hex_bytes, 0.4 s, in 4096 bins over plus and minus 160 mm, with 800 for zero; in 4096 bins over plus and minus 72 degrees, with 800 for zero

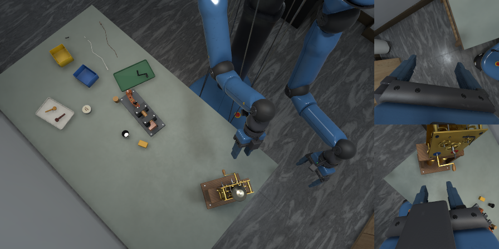R 228 887 148, -13 88 -45, -93 -26 -24, 47. L 553 1046 82, -20 92 -33, -27 27 93, 94. Base. Camera 1165, 2 96 28, 100 -3 0

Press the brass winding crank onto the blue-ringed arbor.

done
